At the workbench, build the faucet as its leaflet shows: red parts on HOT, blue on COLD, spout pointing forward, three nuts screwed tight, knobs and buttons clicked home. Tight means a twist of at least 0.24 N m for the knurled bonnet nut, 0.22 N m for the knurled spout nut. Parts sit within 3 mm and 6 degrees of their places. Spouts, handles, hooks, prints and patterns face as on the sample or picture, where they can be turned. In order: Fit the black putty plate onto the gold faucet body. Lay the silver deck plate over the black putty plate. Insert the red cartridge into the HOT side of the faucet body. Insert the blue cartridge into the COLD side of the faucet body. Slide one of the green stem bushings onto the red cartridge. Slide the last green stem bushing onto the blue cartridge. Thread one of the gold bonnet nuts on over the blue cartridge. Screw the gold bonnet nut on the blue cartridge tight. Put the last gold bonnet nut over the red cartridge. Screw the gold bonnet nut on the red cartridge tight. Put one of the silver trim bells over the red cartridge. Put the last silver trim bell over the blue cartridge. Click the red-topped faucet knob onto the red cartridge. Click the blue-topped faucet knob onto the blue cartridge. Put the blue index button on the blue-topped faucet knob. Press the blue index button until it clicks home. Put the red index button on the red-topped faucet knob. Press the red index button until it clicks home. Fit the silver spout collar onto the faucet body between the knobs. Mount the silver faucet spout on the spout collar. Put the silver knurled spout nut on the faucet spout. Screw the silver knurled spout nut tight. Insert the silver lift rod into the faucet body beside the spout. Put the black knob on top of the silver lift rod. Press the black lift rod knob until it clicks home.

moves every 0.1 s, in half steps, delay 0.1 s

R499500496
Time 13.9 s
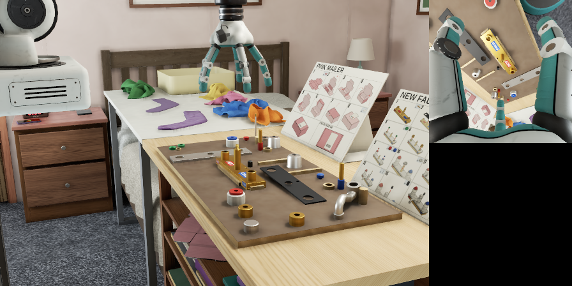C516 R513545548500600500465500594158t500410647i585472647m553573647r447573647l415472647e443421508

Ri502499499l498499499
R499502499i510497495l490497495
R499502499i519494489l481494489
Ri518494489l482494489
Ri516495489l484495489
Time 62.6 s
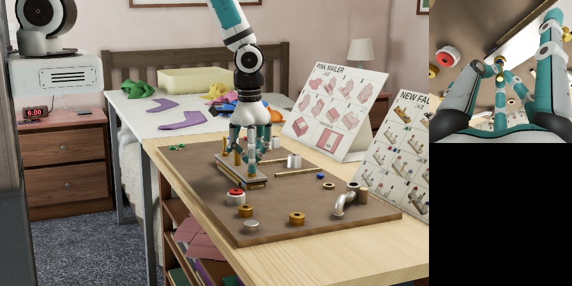C516 R525594545502600501596498527005t500489645i595469643m506508646r494508646l411471645e472444544

R497514500
R497516500
R496518499
R496520499t500528478m484478479r516478480
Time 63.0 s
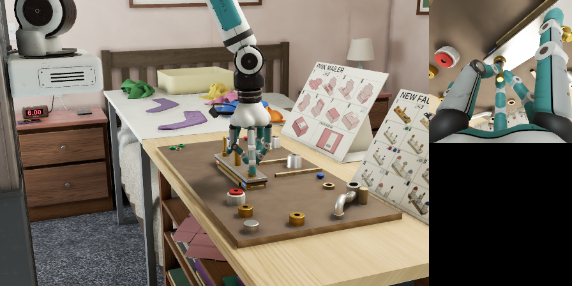C516 R525594545503600501596497527004t500489645i595469643m506508646r494508646l411471645e473444544

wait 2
R497510500t500515490i503499498m491488491r509488491
R497500500t500499500i501500500m500499500r500499500
R497500500m501500500r500501500
R496500499
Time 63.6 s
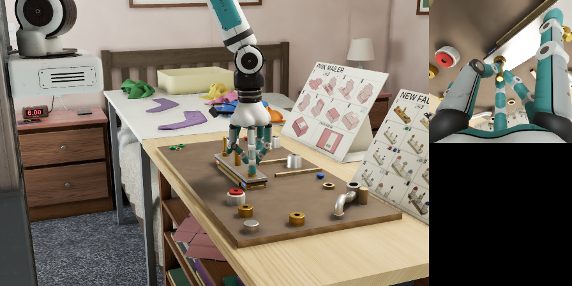C516 R525594545502600501596498527008t500486646i595469643m507509647r493509647l411471645e472444544

R496498499t500500499m500500499r500501499
R499496499m500501499r499501499l498500499
R499488499t500495499i504499497m503505499r496505499l494498497
R497478500t500490501i510497493m507509500r494509500l488496494
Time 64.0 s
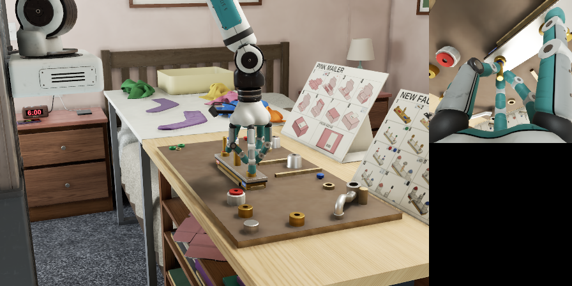C516 R525592545502600501596498527014t500484645i596469642m508511646r491512646l408470643e471443544

R496462504500500503500t500490501i513496491r495507500l483495490
R496454507t500495501i513496490m504505501r497504501
R494466508499500501500t500500501i506498495l489497492
R493488510499500501500i504499496l492497494
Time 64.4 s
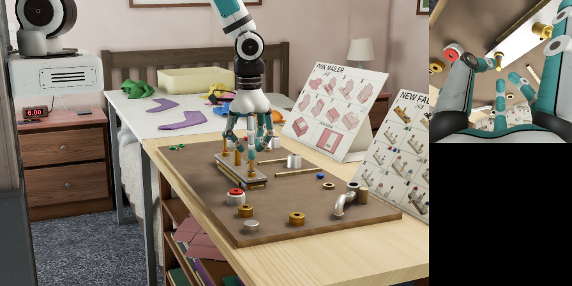C516 R524584546501600500596499527029t500477646i609465633m513518646r487518646l393466634e467438545

Ri504499496
R499502501l497499497
Ri503499497
Rl497499497
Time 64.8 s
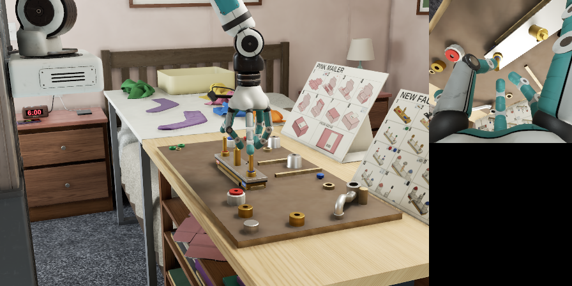C516 R524584547500600500596500527029t500478647i613464629m514518647r487518646l389464631e466438545

hold
Rt500490503m505508503r494508503
Rt500468507m518525507r481526507l498499498
Rt500449504m531543504r468544504
Rt500447498m533545498r467545498
Rt500462493m524534493r476533493
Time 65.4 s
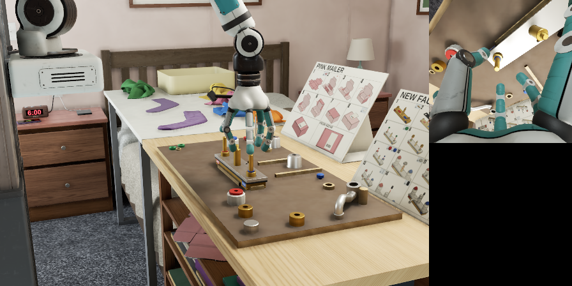C516 R524584547500600500596500527103t500439654i613464629m535547654r465548654l387463629e466438545

Rt500478494
hold
hold
R493498510t500506500m500499500r500499500
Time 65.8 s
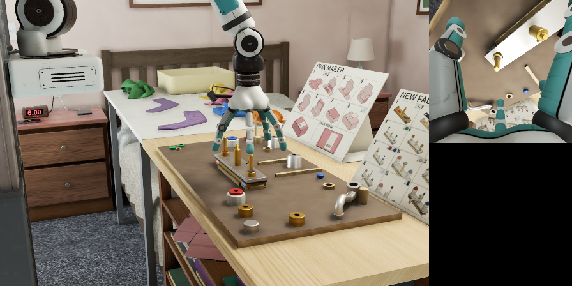C516 R524584547500600500596500527158t500408647i613464629m552573647r447572647l387463629e466438545

R487494524500502500500t500512500m497496500r503496500
R474492548500504500500t500513500m495493500r505493500
R463496570500506500500t500510500m494492500r506492500
R454500587500506500500t500507500m494491500r506492500
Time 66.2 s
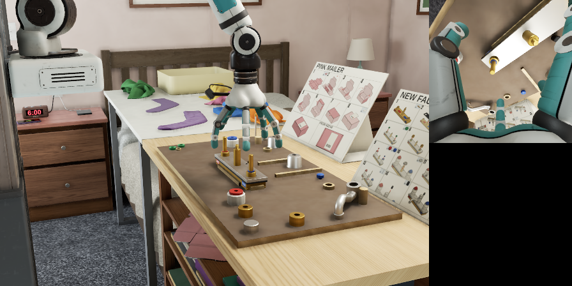C516 R520583554500600500597500525147t500421647i613464629m548567647r451567647l387463629e464435550

R450504594500506500500t500505500m494491500r506492500
R448506599501506501500t500504500m494491500r506491500
R450506597501506501500t500505500m494491500r506491500
R450506597501506499500t500506500m494491500r507491500
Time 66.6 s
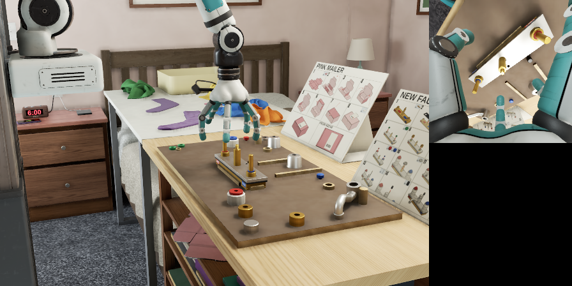C516 R509583575500600500598500520125t500428647i613464629m541556647r459557647l387463629e459434562

R448508596501506499500t500507500m493491500r507491500
R450508597501506501500t500507500m493491500r507491500
R450506597501506501500t500507500m493491500r507491500
R450506597503506500500t500508500m493491500r507491500
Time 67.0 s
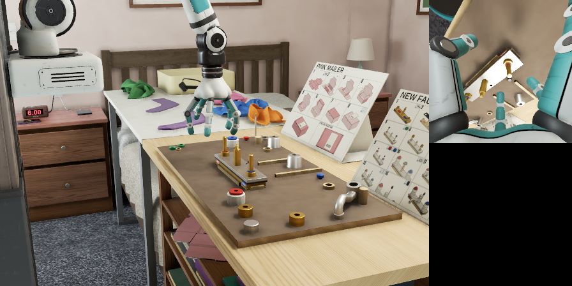C516 R498585596500600499599500515102t500436647i613464629m533546647r466546647l387463629e454434573

R448506596503506500500t500508499m493491499r507491499
R450508594501508501500t500508499m493490495r507490495
R450508594501508501500t500509499m493490491r507490491
R451512596501506501500t500510500m494491489r506491489
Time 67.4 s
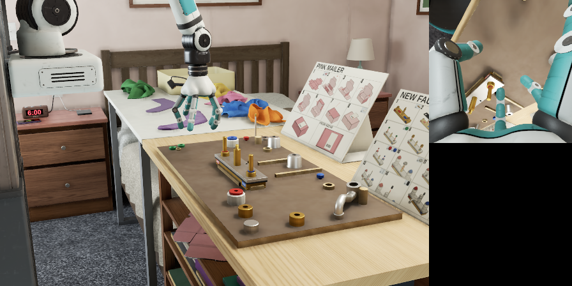C516 R486586619500600499600500509073t500447646i613464629m524533643r476533643l387463629e449436585

R450520594503506500500t500511498m494492490r506492490
R453534592501506499500t500511494m494492494r506492494
R455546583500506500500t500511491m497497497r503496497
R467560563501506501500t500510489m498498499r502497499
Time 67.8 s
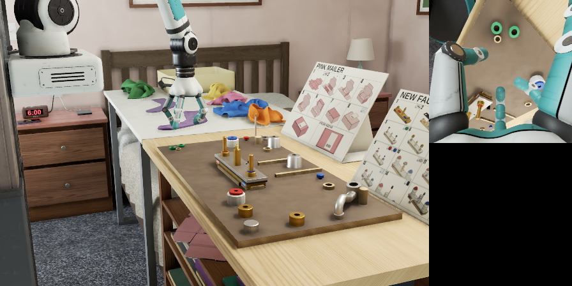C516 R477591637501600499600499505051t500460642i613464629m518524633r482524633l387463629e445443598

R477568542503506500500t500510492m499498500r501498500
R487558521t500508497m499498499r501498499
R496540507i497501503m495493496r505493496l502501502
R499518499t500497501i500499500m499499500r501499500l500501500
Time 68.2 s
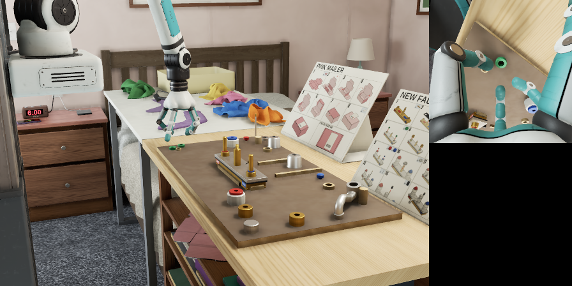C516 R473604646500600500600500502040t500471634i613464629m516522632r484522632l387463629e446453606

R500506497t500499499r500501501
Rt500503497i501499499m501501501r499502501l499500499
Rt500504499m501501501r499502501
Rt500502499
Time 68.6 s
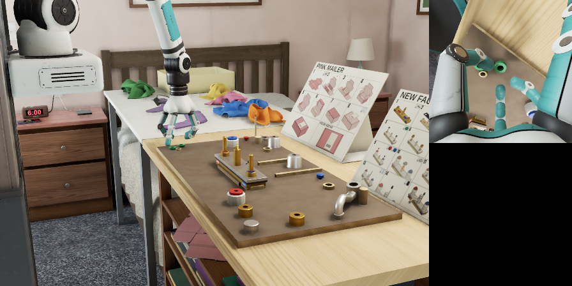C516 R473605646500600500600500502037t500472633i613463629m515521632r485521632l387464629e446453606

hold
R499500496
hold
hold
hold
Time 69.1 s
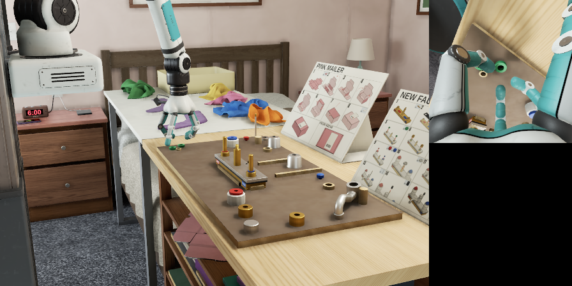C516 R473605645500600500600500502037t500473632i613463629m515521633r484522633l387464629e446453606

R499508499
R499518499
R499526499
R499530499
R500528497
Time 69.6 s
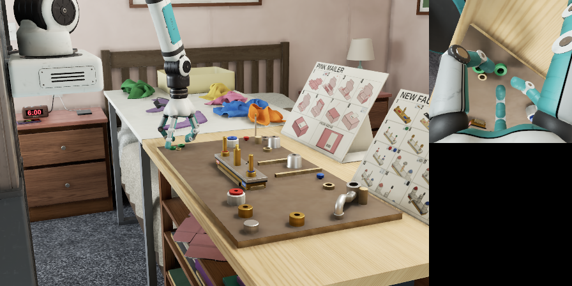C516 R473609645500600500600500502037t500473632i613463629m515521633r484522633l387464629e447457608

R500522497
R499512499
hold
hold
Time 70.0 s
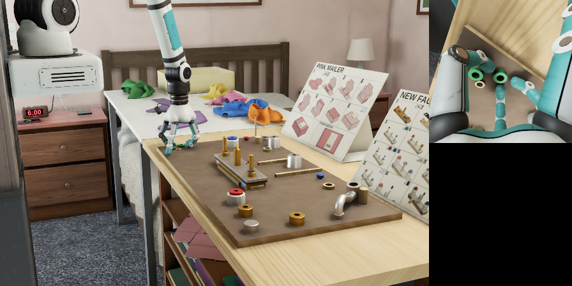C516 R473613646500600500600500502037t500473632i613463629m515521633r484522633l387464629e448459609

R500500497
Rt500502500m499498500r501498500
R500502497t500505500m497496500r503496500
Rm497496500r503496500
Rt500504500m497496500r503496500
